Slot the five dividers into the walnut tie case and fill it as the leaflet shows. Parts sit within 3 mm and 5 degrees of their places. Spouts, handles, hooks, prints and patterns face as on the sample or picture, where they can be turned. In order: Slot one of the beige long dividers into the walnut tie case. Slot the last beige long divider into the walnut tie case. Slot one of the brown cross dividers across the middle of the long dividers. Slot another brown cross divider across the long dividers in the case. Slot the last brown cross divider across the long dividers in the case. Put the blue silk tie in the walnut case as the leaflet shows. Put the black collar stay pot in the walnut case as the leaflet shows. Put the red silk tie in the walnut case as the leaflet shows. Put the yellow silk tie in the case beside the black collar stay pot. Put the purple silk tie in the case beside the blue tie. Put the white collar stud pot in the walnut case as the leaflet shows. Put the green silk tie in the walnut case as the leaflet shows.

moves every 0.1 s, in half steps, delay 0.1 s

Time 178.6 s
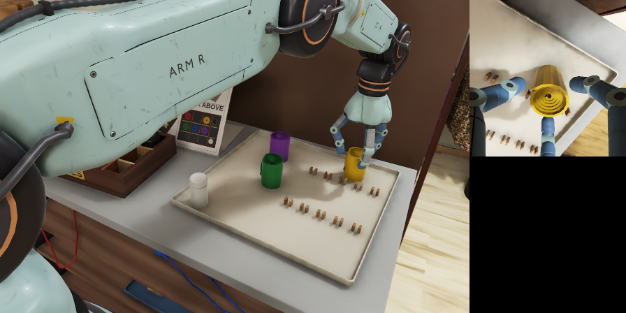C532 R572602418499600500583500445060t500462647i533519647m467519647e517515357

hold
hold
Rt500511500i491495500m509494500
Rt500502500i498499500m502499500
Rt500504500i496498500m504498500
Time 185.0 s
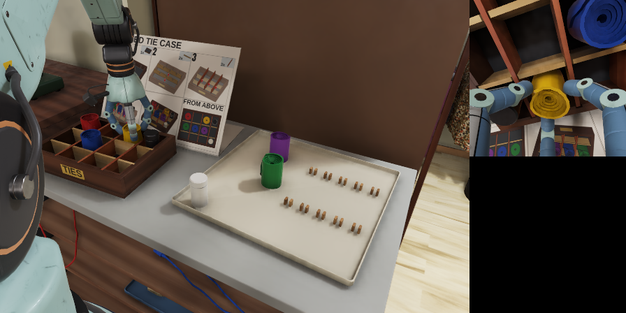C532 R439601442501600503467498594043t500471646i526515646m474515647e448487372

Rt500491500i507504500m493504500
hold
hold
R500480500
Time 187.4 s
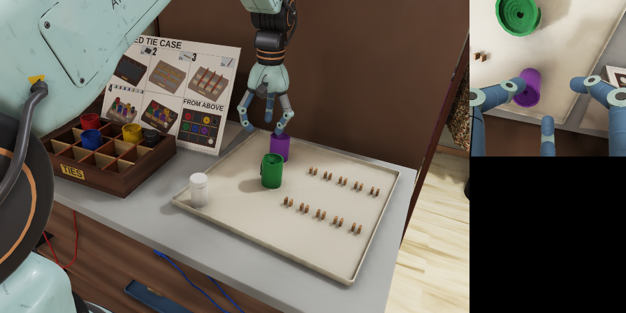C532 R523592436499600499427500568060t500462646i533519646m467519647e490490365

R540504508501494498500
R519500504
hold
R500500500
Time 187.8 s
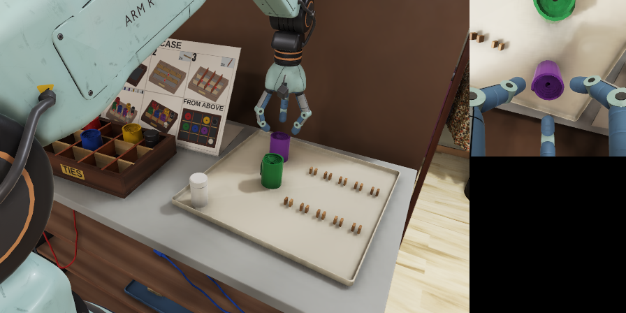C532 R530593437500600499424500565060t500462646i533519646m467519647e495497366

hold
R500502500
R500512500500498500500
R500526500
R499532502
R499532502
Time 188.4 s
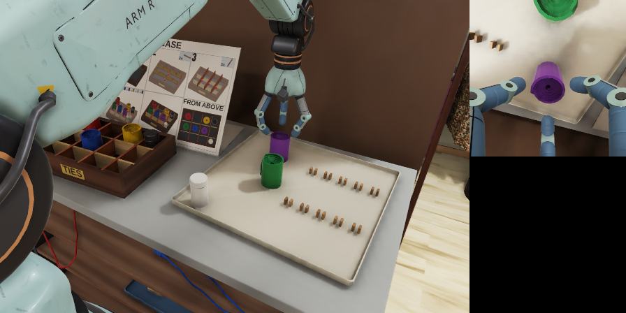C532 R530595437500600499424500564060t500462646i533519646m467519647e495498367

R500530500
R500524500
R500514500
hold
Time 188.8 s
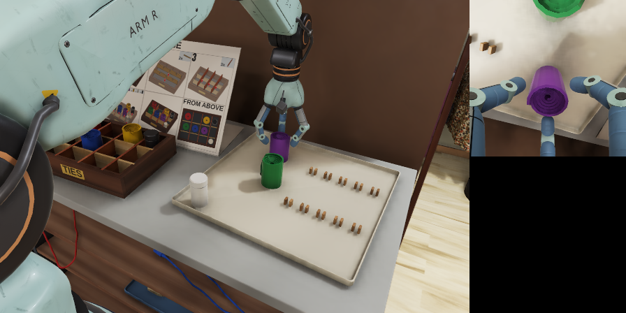C532 R530602437500600499424500564060t500462646i533519646m467519647e495502368

hold
Rt500505500i495497500m505497500
Rt500501500i499499500m502499499
Ri499499500
Rt500504500i496498500m504497500
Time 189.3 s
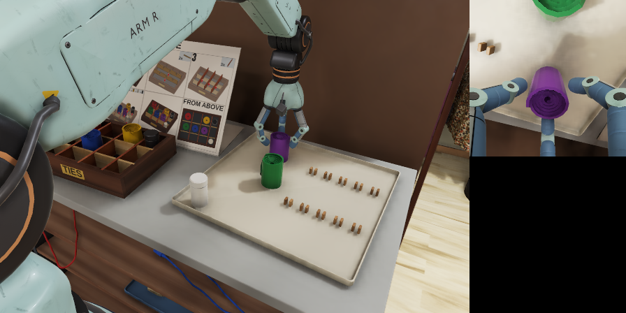C532 R530602437500600499424500564055t500465646i531518646m470518647e495502368

Rt500504500i496498500m503498500
hold
Rt500504500i496498500m504498500
Rt500504500i496498500
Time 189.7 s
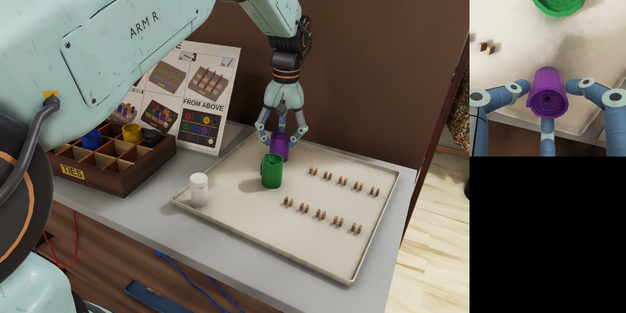C532 R530602437500600499424500564049t500468646i528516646m472516646e495502368

Rt500504500m504498500
Rt500501500i499499500m501499500
Ri499499500m501499500
Rt500501500m501499500
Ri498499500
hold
R500496500m502499500
R500480500
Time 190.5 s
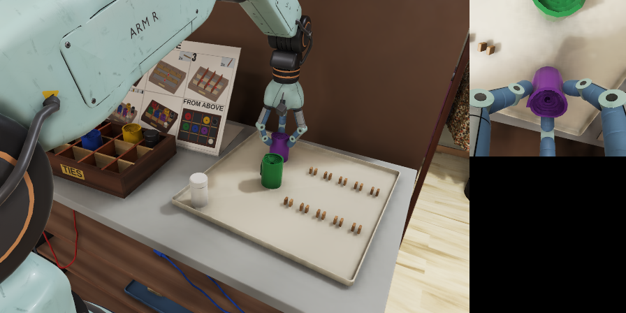C532 R530602437500600499424500564042t500471647i525515647m475514647e495502368

R498462499
R487446498500506500500i498499499m502499499
R468440497500514500500
R439448494500526500500
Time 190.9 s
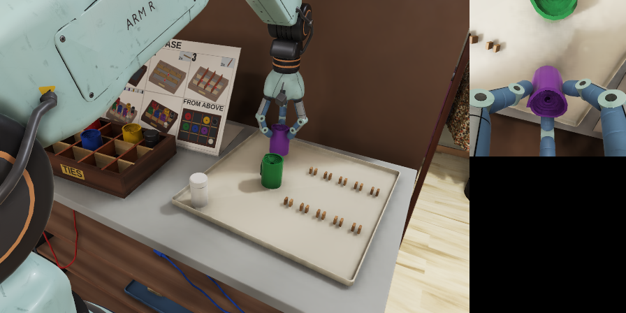C532 R529595437500600500425500566042t500471647i525514647m475514647e494497366

R415460492500538500500t500502500
R402472490500544500500
R399484491499544502500
R399488491499544502500
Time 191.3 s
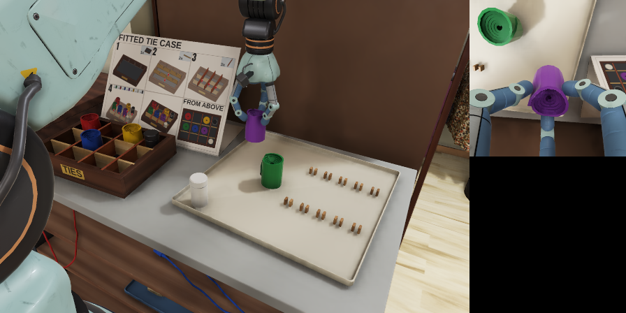C532 R512586435500600500444500583040t500472647i524514646m476513646e485483364

R396490492499546502500
R398490490499546502500
R398490490499546502500
R396488492500546500500
